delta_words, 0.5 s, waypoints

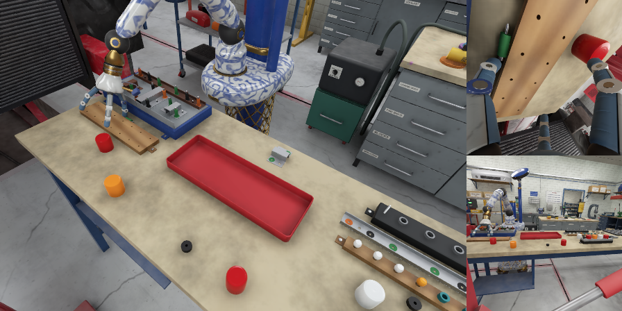R -427 597 771, -29 88 -37, -53 -47 -71, 142, tips 0 -82 146, 71 41 146, -71 41 147. Base. Camera 611, 3 71 70, 100 -5 0

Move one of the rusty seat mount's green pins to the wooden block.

R right 60 near 40 tipaway 0t500499500i500500500m500501500 B500500500
